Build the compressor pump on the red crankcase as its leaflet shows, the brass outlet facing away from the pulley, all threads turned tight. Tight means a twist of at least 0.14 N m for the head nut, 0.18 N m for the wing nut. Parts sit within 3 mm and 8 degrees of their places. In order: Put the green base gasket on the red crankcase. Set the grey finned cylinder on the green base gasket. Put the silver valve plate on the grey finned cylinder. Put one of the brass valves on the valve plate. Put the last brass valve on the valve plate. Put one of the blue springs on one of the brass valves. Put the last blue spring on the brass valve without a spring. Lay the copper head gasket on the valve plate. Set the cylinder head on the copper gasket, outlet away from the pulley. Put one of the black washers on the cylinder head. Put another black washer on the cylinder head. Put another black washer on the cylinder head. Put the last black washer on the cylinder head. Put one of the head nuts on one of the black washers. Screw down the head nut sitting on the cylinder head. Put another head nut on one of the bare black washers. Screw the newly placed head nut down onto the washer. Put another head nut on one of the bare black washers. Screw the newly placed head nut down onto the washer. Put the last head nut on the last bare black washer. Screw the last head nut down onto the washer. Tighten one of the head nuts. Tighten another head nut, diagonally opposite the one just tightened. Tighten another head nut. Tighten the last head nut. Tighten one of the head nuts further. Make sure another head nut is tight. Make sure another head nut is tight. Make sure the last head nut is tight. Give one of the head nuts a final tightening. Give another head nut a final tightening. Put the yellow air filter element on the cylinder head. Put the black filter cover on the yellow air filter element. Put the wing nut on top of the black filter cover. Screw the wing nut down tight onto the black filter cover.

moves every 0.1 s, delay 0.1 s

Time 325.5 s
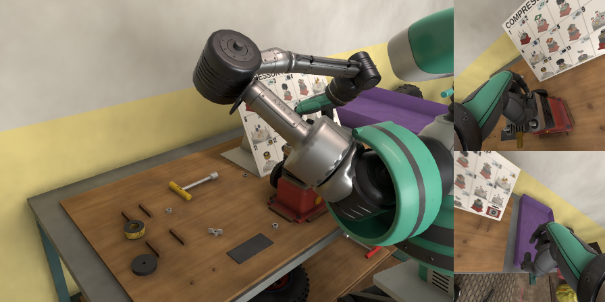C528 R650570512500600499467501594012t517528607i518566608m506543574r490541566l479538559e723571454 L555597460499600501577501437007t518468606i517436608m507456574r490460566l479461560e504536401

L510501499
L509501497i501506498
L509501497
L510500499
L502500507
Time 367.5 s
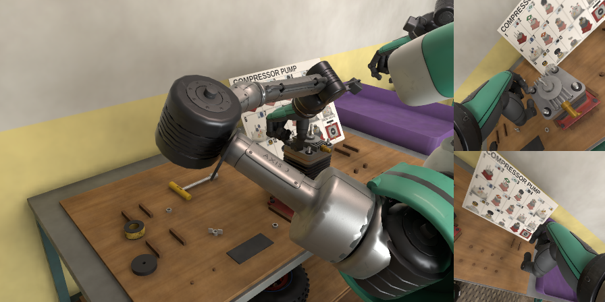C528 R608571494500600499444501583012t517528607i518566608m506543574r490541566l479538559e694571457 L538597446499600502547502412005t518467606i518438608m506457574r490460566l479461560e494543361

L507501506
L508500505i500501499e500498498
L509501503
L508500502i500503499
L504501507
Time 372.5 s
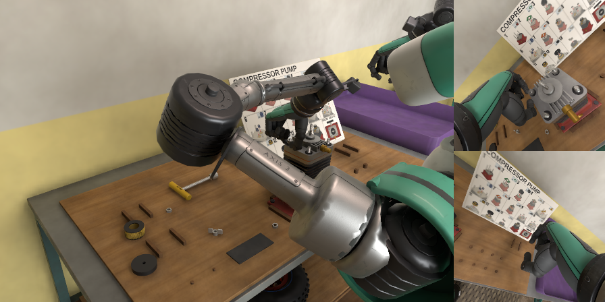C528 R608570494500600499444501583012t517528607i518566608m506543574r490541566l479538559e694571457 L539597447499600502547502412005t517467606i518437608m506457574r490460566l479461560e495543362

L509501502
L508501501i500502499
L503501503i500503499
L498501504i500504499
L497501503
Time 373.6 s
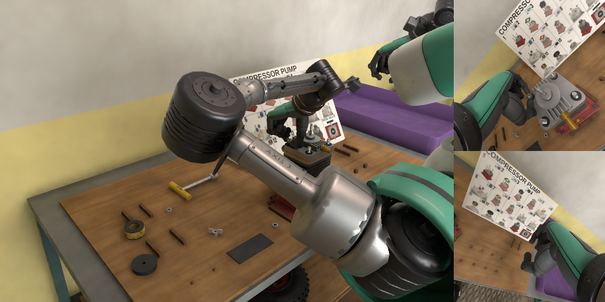C528 R609570494500600499444501583012t517528607i518566608m506543574r490541566l479538559e694571457 L539597449499600502546502411005t517467607i518438608m506457574r490460566l479461560e495543364

L504499510
L502499507
L499500502
L496501500t502497497
L495501500
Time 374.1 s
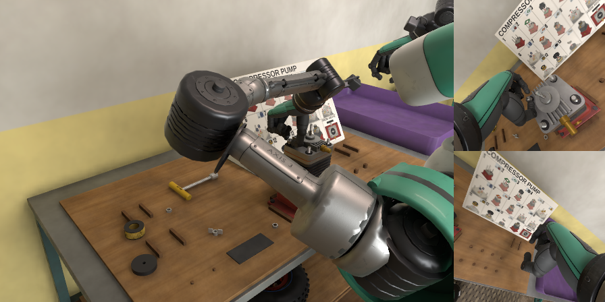C528 R609570494500600499444500583012t517528607i518566608m506543574r490541566l479538559e694571457 L539597451499600502546502411008t518470608i518438608m506457574r490460566l479461560e496543365

L494500501t501496496
L494500502t499495496
L494500505
L494501506t498494496e496501492
L492500506
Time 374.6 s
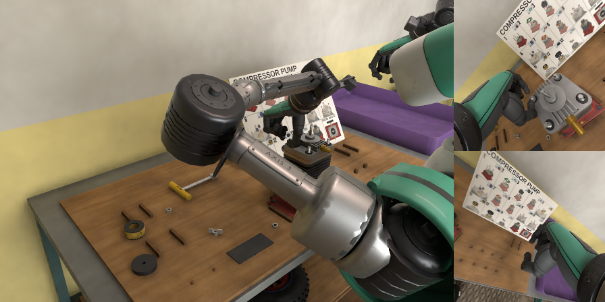C528 R609570494500600499444500583012t517528607i518566608m506543574r490541566l479538559e694571457 L536597451499600502546502411007t516469606i518438608m506457574r490460566l479461560e495544364

L493500502t502494497
L503500485
L515501469t501500501
L517500477t500503503
L513500495
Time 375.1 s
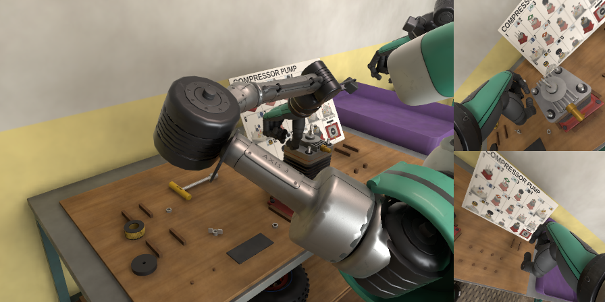C528 R609570494500600499444500583012t517528607i518566608m506543574r490541566l479538559e694571457 L538596444499600502546503411003t518465605i518438608m506457574r490460566l479461560e493543359

L506501507
L503502509t500501501
L503502508
L505501507t500501500
L508500506i500501500e500498498
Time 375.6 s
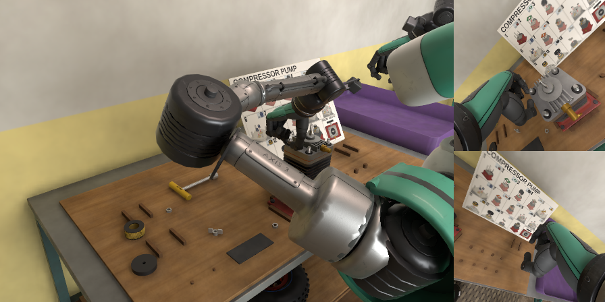C528 R608570494500600499444501583012t517528607i518566608m506543574r490541566l479538559e694571457 L539597447499600502547502412006t518467607i518437608m506457574r490460566l479461560e494543362

L509501505
L510501503
L509501502i501504498
L503500507i501505498
L497500513
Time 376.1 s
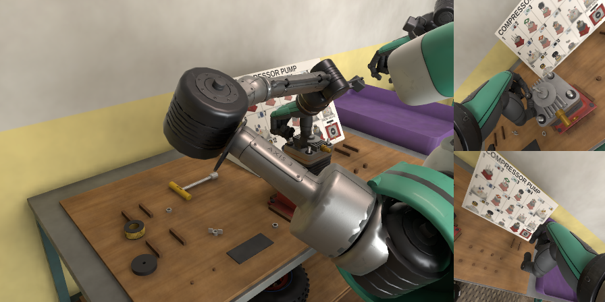C528 R609571495500600499444501583012t517528607i518566608m506543574r490541566l479538559e694571457 L541597449499600502546502411006t518468606i518437608m506457574r490460566l479461560e496542365

L495501509
L496501502i500499500
L495501498t499498499
L494501498t499497499
L493501499t498497499
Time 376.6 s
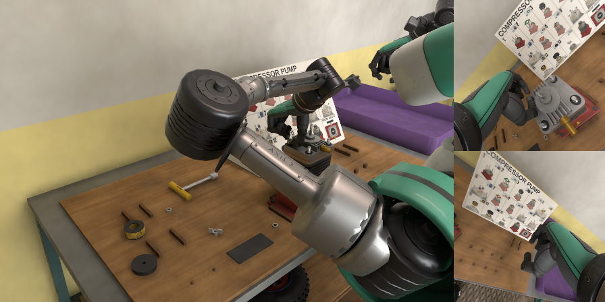C528 R609570494500600499444500583012t517528607i518566608m506543574r490541566l479538559e694571457 L539596451499600502546502411007t519469607i518439607m506457574r490460566l479461560e496543365

L492501502
L493501505t497496498
L494501506
L494501505
L494501500t502496498
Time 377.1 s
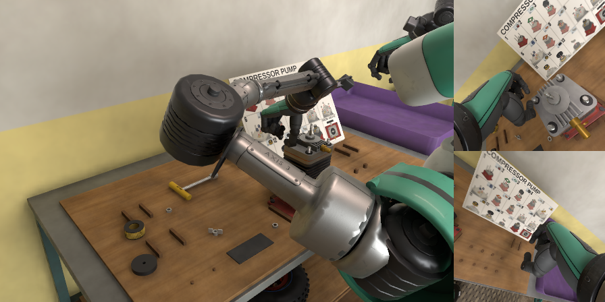C528 R608571494500600499444501583012t517528607i518566608m506543574r490541566l479538559e694571457 L535597452499600502546502411005t515468606i518438607m506457574r490460566l479461560e495544363

L504501483e493499481
L515501469t502501500
L517500477t501502501
L513500496
L506501508
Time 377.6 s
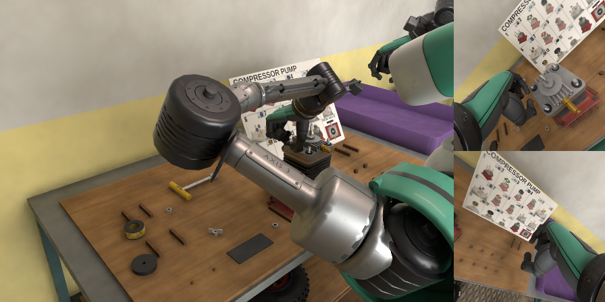C528 R609570494500600499444500583012t517528607i518566608m506543574r490541566l479538559e694571457 L539596444499600502546503411004t518467606i518439607m506457574r490460566l479461560e494542360

L503501509
L503502508i500499501
L505502507
L508502507i499498502
L510502507i499497502
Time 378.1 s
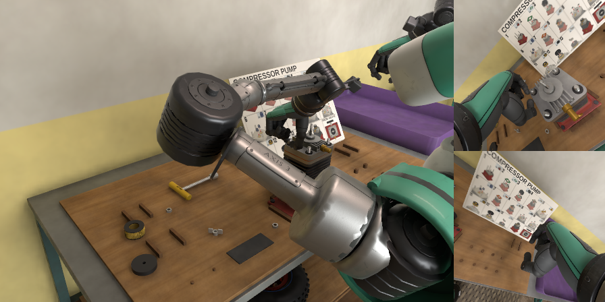C528 R608570494500600499444500583012t517528607i518566608m506543574r490541566l479538559e694571457 L538596446499600502547502412004t518467606i518439607m506457574r490460566l479461560e495542362

L513502506i499498502
L512502505
L505501508i500503499
L497501512i501504499
L493500509
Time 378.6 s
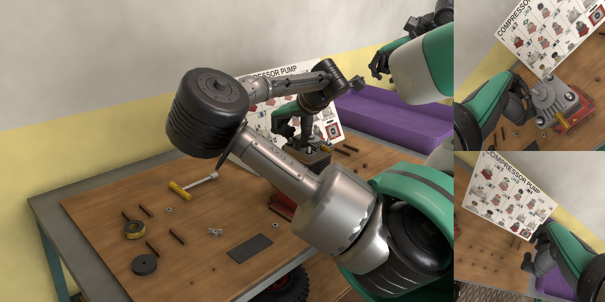C528 R609570494500600499444500583012t517528607i518566608m506543574r490541566l479538559e694571457 L541597451499600502546502411006t518468606i518437609m506457574r490460566l479461560e496543366

L495501502i500501499
L495501499
L494501498t499497499
L493501500t498497499
L493501502t498496499
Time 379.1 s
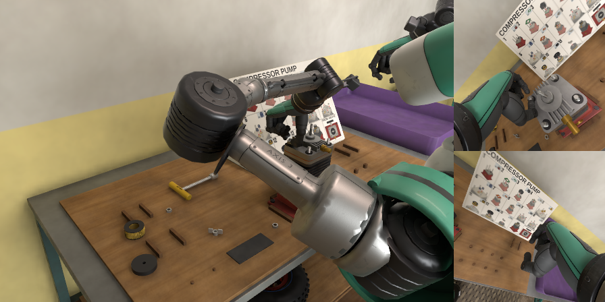C528 R609570494500600499444500583012t517528607i518566608m506543574r490541566l479538559e694571457 L538596450499600502546502411008t518470607i518438608m506457574r490460566l479461560e495543364

L494502504t498495498e497500492
L494502506e496501492
L494501505
L494500500t502495498
L504500483
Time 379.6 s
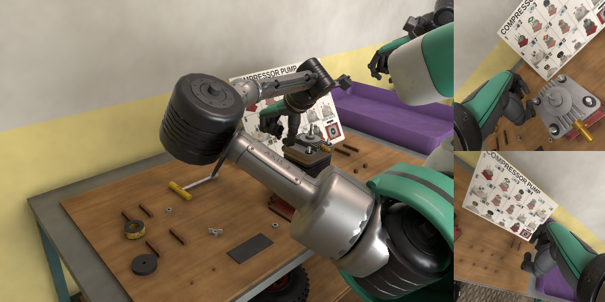C528 R608571495500600499444501583012t517528607i518566608m506543574r490541566l479538559e694571457 L534597452499600502546502411003t516466605i518438608m506457574r490460566l479461560e494543363

L514501469t501501500
L517500477t501503501
L513500496
L507501508
L502501509
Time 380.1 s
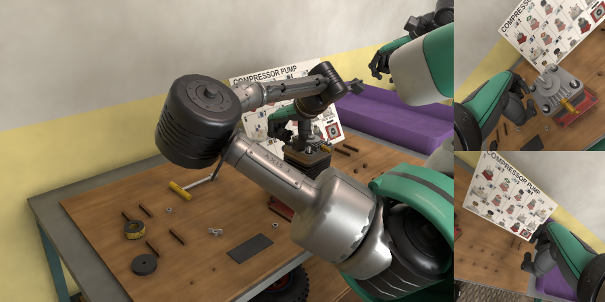C528 R608570494500600499444500583012t517528607i518566608m506543574r490541566l479538559e694571457 L539596445499600502547502412005t518467606i518439607m506457574r490460566l479461560e494543361

L503502508
L505502507
L508502506
L510502506i500499502e501499500
L512503505i500500501e500499499
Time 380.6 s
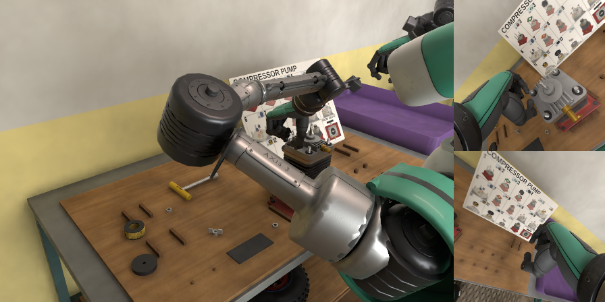C528 R608570494500600499444501583012t517528607i518566608m506543574r490541566l479538559e694571457 L539596447499600502547502412006t518468606i517435609m506457574r490460566l479461560e495542363

L510502502e499499497
L503501502i501504499
L496501503
L495501503i501505498
Li500503498
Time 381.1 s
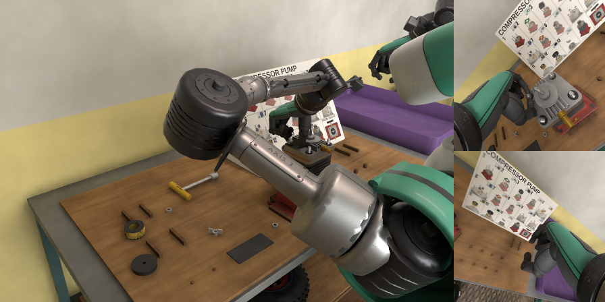C528 R609570494500600499444500583012t517528607i518566608m506543574r490541566l479538559e694571457 L540597449499600502546502411005t518468606i518438608m506457574r490460566l479461560e496542364

hold
hold
hold
hold
L502501506
L503501510i499500500
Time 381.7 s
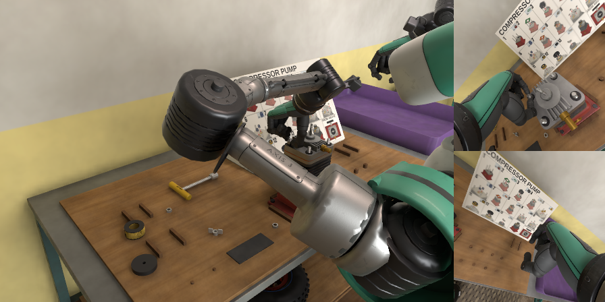C528 R609570494500600499444501583012t517528607i518566608m506543574r490541566l479538559e694571457 L539597449499600502546502411004t518468606i518440607m506457574r490460566l479461560e496542364

Li500499500
L499501502
L496501500t500498499
L494501499
L493501500t499497498
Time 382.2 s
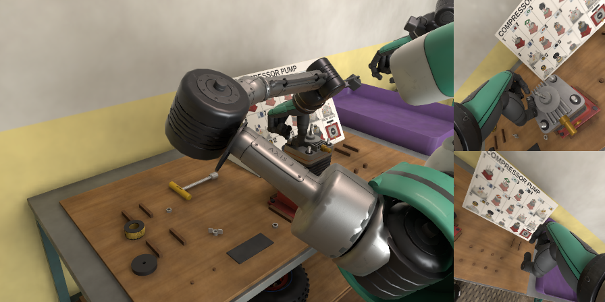C528 R609570494500600499444500583012t517528607i518566608m506543574r490541566l479538559e694571457 L540596451499600502546502411007t519470607i518439607m506457574r490460566l479461560e496543365

L493502502t498496498
L494502505
L493502507
L491502507t498494497
L489503503t498493496
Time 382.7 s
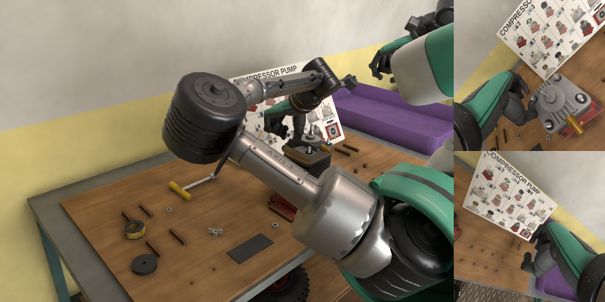C528 R609570494500600499444500583012t517528607i518566608m506543574r490541566l479538559e694571457 L537596451499600502546502411009t518472609i518439607m506457574r490460566l479461560e495543364

L499502488t499492495
L512501472t501496498e493497477
L517499477t501501501
L514499494t501503502
L507501507
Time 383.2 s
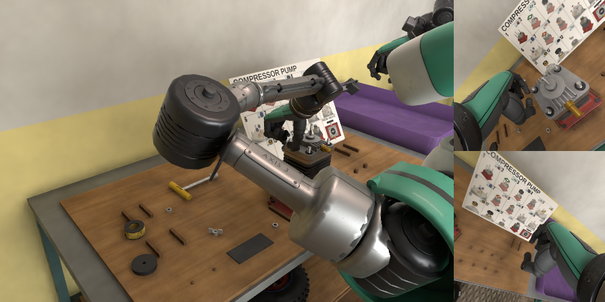C528 R609570494500600499444500583012t517528607i518566608m506543574r490541566l479538559e694571457 L539596444499600502546503411002t517465605i518439607m506457574r490460566l479461560e494542360

L502502509i500499501
L502503509
L504502508t500501500i499496503
L507502508
L510502508i498494504
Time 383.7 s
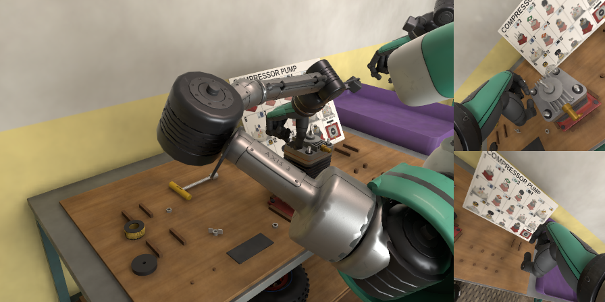C528 R608570494500600499444500583012t517528607i518566608m506543574r490541566l479538559e694571457 L538596446499600502547502412003t517467606i519442606m506457574r490460566l479461560e495542362

L512503508i498493504
L513503508
L510503510i498492504
L506503512i498491504
L505503513
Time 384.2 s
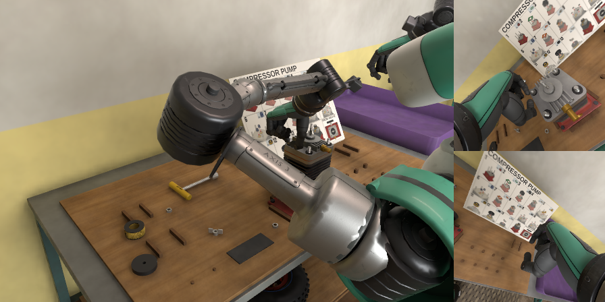C528 R608570493500600500444500583012t517528607i518566608m506543574r490541566l479538559e694571457 L538596446499600502548502412003t517468606i519442606m506457574r490460566l479461560e495542363

Li498490504
Li500500499
Li501505498
hold
hold
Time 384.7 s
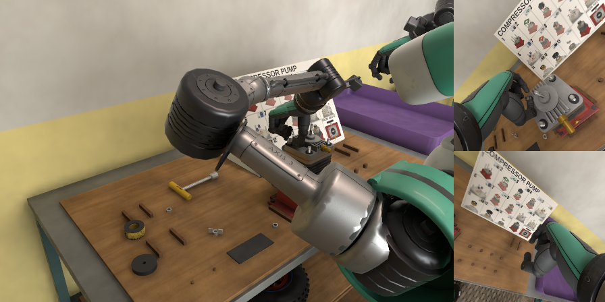C528 R609570495500600499444501583012t517528607i518566608m506543574r490541566l479538559e694571457 L540597450499600502546502411007t517468606i518436609m506457574r490460566l479461560e496542364

Li500502499
hold
hold
L502501505
L502501509
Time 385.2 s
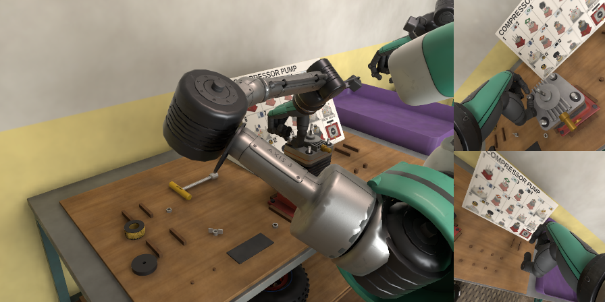C528 R609571495500600499444501583012t517528607i518566608m506543574r490541566l479538559e694571457 L540597450499600502546502411005t517468606i518438608m506457574r490460566l479461560e496543365

L501501506
L499501502
L496501499t501497499
L494501499t500496498
L493501500
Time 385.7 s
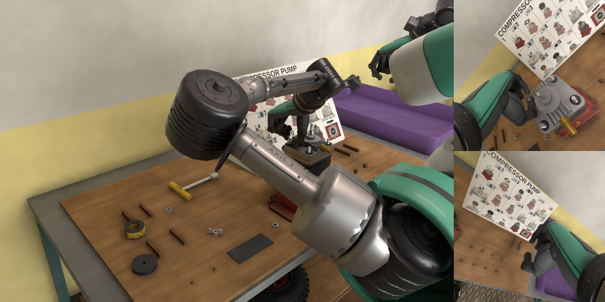C528 R609570494500600499444500583012t517528607i518566608m506543574r490541566l479538559e694571457 L539597451499600502546502411008t519471608i518438608m506457574r490460566l479461560e496543365

L493501502t499495498
L494501504t499494498
L494502506
L491502506t498492496
L490502503
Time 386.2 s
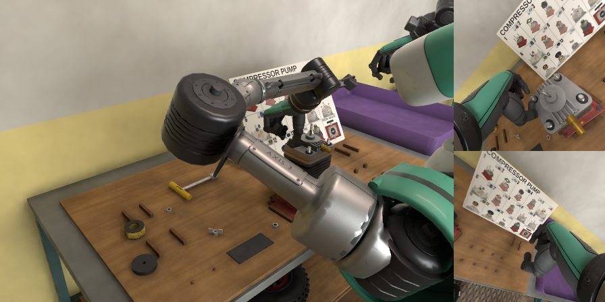C528 R609570494500600499444500583012t517528607i518566608m506543574r490541566l479538559e694571457 L537596451499600502546502411009t517472609i518438608m506457574r490460566l479461560e495544364

L501502486t501491496e492500480
L513501469t501500500e492496474
L517500476t501503502
L513500494t501504502
L506501507
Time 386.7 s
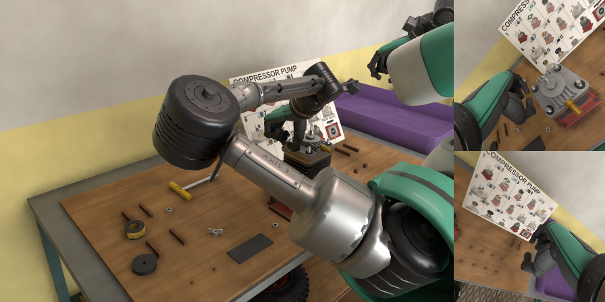C528 R609570494500600499444500583012t517528607i518566608m506543574r490541566l479538559e694571457 L539597444499600502546503411003t517466606i518438608m506457574r490460566l479461560e494542360

L502501509
L502501508t500501500
L505501508
L507502507i500498502
L510502506
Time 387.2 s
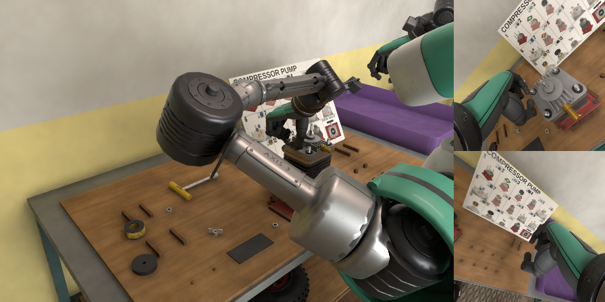C528 R608570494500600499444500583012t517528607i518566608m506543574r490541566l479538559e694571457 L538596447499600502547502412005t518468606i518439607m506457574r490460566l479461560e495542362

L511502504i500499501
L511502503i500502499
L505501507
L499501512i501504498
L495501509
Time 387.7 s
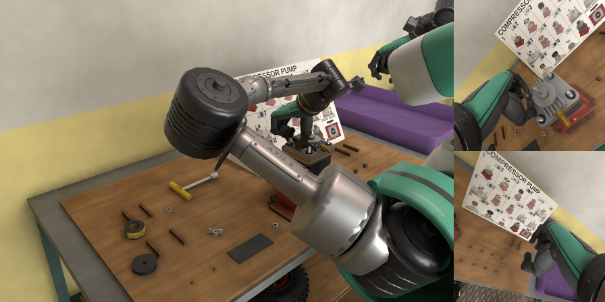C528 R609571495500600499444501583012t517528607i518566608m506543574r490541566l479538559e694571457 L541597450499600502546502411006t518468606i518437609m506457574r490460566l479461560e497542366

L495501501
L495501498
L494501498t499497499
L494501500
L494501502t499496499
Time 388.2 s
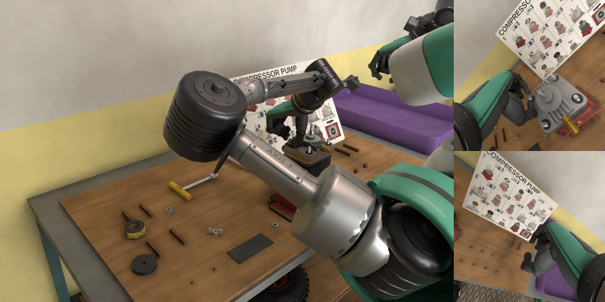C528 R609570494500600499444500583012t517528607i518566608m506543574r490541566l479538559e694571457 L538597450499600502546502411007t518470607i518439607m506457574r490460566l479461560e495543364

L494501505
L494501506
L492502506t500494497
L491502503t500493496
L501502487t501492496e493499481
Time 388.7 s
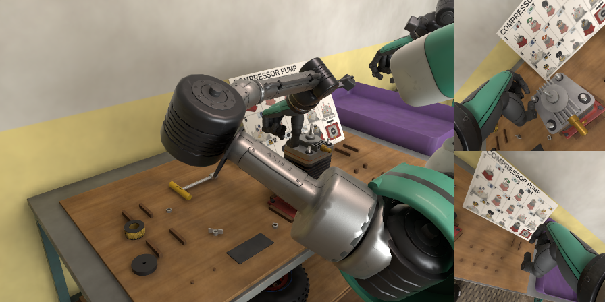C528 R609570494500600499444500583012t517528607i518566608m506543574r490541566l479538559e694571457 L535597451499600502546502411005t517468607i518439607m506457574r490460566l479461560e494544363

L513501470t500499500e493496476
L516499475t500502501
L512499493t500503501
L505501506
L501502510
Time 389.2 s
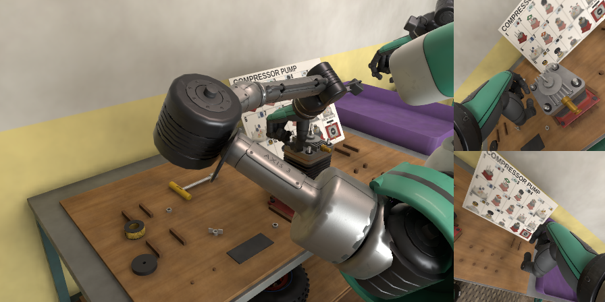C528 R609570494500600499444500583012t517528607i518566608m506543574r490541566l479538559e694571457 L539597444499600502546503411004t517467606i518439607m506457574r490460566l479461560e494542360

L501501509i499499501
L504501507i499498502
L507501506
L509503506i499498502
L511503506
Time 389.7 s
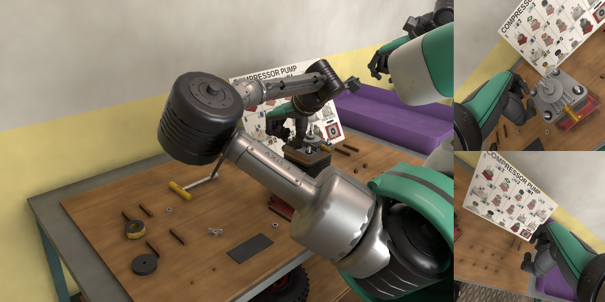C528 R608570494500600499444500583012t517528607i518566608m506543574r490541566l479538559e694571457 L538596447499600502547502412004t517467606i518439607m506457574r490460566l479461560e495542362

L513503506
L510502507
L506502508i499498501
L502502507
L500501502i500501499
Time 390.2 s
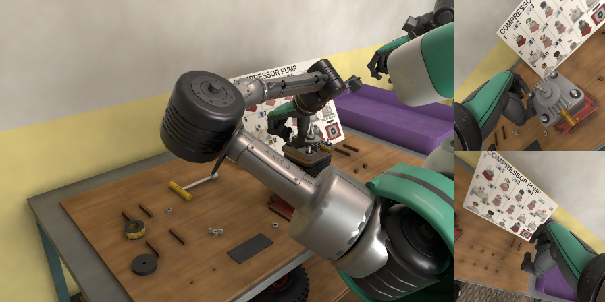C528 R609571495500600499444501583012t517528607i518566608m506543574r490541566l479538559e694571457 L540597450499600502546502411005t517467606i517437609m506457574r490460566l479461560e496543364

hold
hold
hold
Li500501500
hold
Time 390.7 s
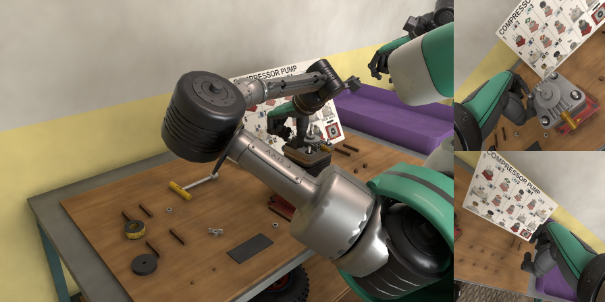C528 R609570494500600499444500583012t517528607i518566608m506543574r490541566l479538559e694571457 L539597449499600502546502411005t517467606i518437608m506457574r490460566l479461560e496543364

hold
hold
Lt500502500i500500499
hold
hold
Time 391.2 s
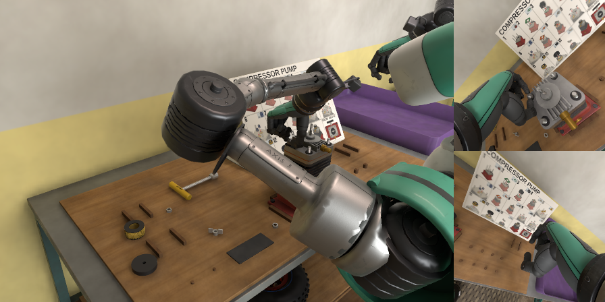C528 R609570494500600499444501583012t517528607i518566608m506543574r490541566l479538559e694571457 L539597449499600502546502411006t517468606i518438608m506457574r490460566l479461560e496543364

hold
L501499500
L501496500
L502491500
L502486500
L502485500
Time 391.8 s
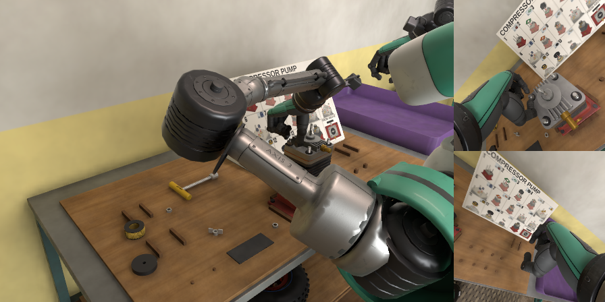C528 R609570494500600499444501583012t517528607i518566608m506543574r490541566l479538559e694571457 L539594449499600502546502411007t517469606i518438607m506457574r490460566l479461560e496542364

L502488500e498496490
L502492500
hold
hold
hold
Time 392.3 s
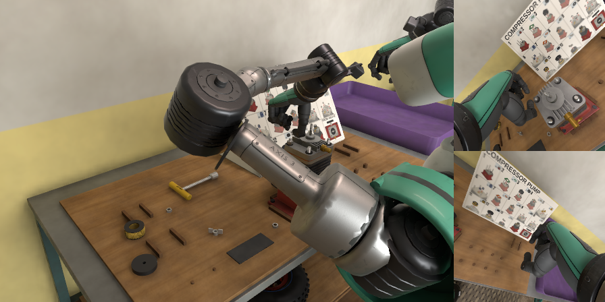C528 R609570494500600499444500583012t517528607i518566608m506543574r490541566l479538559e694571457 L539590449499600502546502411007t517469606i518438607m506457574r490460566l479461560e497540363

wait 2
L495504500500499500500t500503500i499497500
L488507499500497500500
L474514497500494500500
L463519495500492500500i500499500
L454524495500490500500e483517475
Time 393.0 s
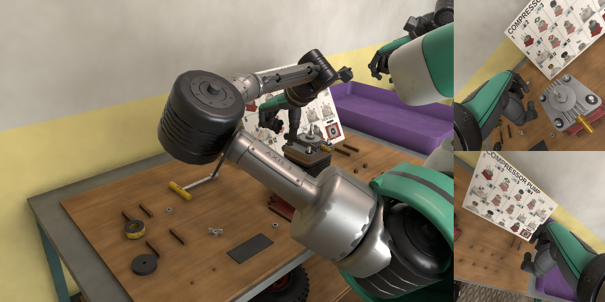C528 R609571494500600499444500583012t517528607i518566608m506543574r490541566l479538559e694571457 L530594448499600502553502415011t517472606i517435608m506457574r490460566l479461560e493543359

L450526494500489500500e484517473
L449527494500489500500e485519474
L449527494500489500500e486520475
L448527495500489501500e489517478
L448527494500489501500
